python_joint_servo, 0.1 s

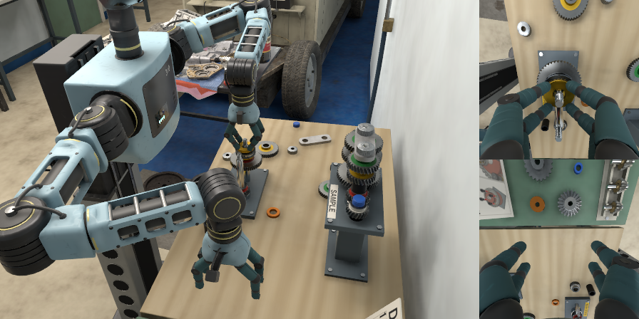R joints 100 94 -98 123 -90 92 32, 361 -390 165, 0 0 -100, -100 5 0, 94, tips 19 -56 131, 19 55 131, -19 55 132, -19 -55 131. L joints 106 40 -105 135 -84 78 91, 302 88 155, 0 0 -100, 100 -5 0, 21, tips 21 17 129, 19 -20 130, -19 -18 130, -19 18 130. Torso joints 730. Base. Camera 506 -870 828, -18 78 -60, 98 19 -5
right.servo_j([1.737, 1.634, -1.707, 2.139, -1.564, 1.603, 0.555])
right.gripper.move(0.094)
right.move_thumb(0.019, -0.056, 0.131)
right.move_index(0.019, 0.055, 0.131)
right.move_middle(-0.019, 0.055, 0.132)
right.move_ring(-0.019, -0.055, 0.131)
left.servo_j([1.853, 0.691, -1.832, 2.359, -1.471, 1.358, 1.583])
left.gripper.move(0.021)
left.move_thumb(0.021, 0.017, 0.129)
left.move_index(0.019, -0.020, 0.130)
left.move_middle(-0.019, -0.018, 0.130)
left.move_ring(-0.019, 0.018, 0.130)
torso.move(0.730)
base.move(0.000, 0.000, 0.000)

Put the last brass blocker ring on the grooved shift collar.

right.servo_j([1.737, 1.629, -1.706, 2.133, -1.562, 1.605, 0.555])
right.move_thumb(0.019, -0.055, 0.131)
right.move_ring(-0.019, -0.056, 0.131)
left.servo_j([1.797, 0.674, -1.892, 2.350, -1.567, 1.314, 1.600])
left.gripper.move(0.006)
left.move_thumb(0.019, -0.006, 0.119)
left.move_index(0.019, 0.016, 0.110)
left.move_middle(-0.019, 0.015, 0.110)
left.move_ring(-0.019, -0.016, 0.110)
